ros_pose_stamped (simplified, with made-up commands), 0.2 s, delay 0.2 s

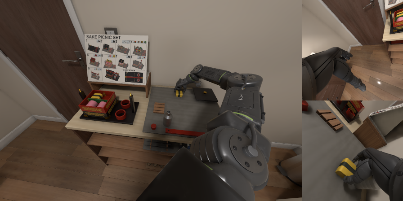R 419 -624 858, 6 -7 -100, 78 62 0, 30, tips 12 9 105, 13 66 105, 5 37 62, -8 33 55, -18 33 50. L 428 341 1163, 0 0 -100, -100 0 0, 81, tips 13 10 103, 18 -89 104, 3 -90 105, -11 -90 102, -24 -88 86. Base. Head -42 43. Camera 113 -57 1331, 54 -50 -68, -67 -74 0
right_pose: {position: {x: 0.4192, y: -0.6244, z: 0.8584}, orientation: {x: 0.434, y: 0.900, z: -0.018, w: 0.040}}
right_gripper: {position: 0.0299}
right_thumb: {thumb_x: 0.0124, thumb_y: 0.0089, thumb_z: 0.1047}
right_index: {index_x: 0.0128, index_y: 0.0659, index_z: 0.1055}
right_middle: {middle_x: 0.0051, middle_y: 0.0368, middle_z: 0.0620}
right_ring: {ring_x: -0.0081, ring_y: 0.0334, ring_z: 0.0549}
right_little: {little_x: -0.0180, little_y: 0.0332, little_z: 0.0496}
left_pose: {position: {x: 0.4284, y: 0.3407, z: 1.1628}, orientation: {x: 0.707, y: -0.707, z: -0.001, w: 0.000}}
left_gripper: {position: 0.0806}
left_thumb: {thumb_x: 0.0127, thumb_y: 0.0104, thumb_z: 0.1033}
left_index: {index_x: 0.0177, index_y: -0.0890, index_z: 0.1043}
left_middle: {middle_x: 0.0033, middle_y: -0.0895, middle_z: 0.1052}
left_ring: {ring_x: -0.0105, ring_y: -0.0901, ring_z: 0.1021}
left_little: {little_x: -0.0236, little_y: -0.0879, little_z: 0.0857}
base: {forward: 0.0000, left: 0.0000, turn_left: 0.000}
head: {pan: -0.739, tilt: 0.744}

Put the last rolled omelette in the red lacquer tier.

right_pose: {position: {x: 0.4202, y: -0.6088, z: 0.8832}, orientation: {x: 0.453, y: 0.890, z: -0.019, w: 0.039}}
right_gripper: {position: 0.0134}
right_thumb: {thumb_x: 0.0127, thumb_y: 0.0214, thumb_z: 0.1035}
right_index: {index_x: 0.0137, index_y: 0.0530, index_z: 0.1032}
right_middle: {middle_x: 0.0051, middle_y: 0.0368, middle_z: 0.0577}
right_ring: {ring_x: -0.0080, ring_y: 0.0334, ring_z: 0.0508}
right_little: {little_x: -0.0175, little_y: 0.0332, little_z: 0.0461}
left_pose: {position: {x: 0.4286, y: 0.3405, z: 1.1628}, orientation: {x: 0.707, y: -0.707, z: -0.001, w: 0.000}}
base: {forward: 0.0000, left: 0.0001, turn_left: 0.000}
head: {pan: -0.738, tilt: 0.744}
